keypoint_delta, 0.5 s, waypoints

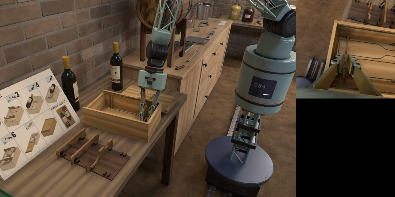R 12 687 938, -12 94 -32, -94 -1 35, 17. Camera 730, 2 52 86, 100 -3 0

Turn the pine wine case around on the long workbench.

R501464501499500500499500500
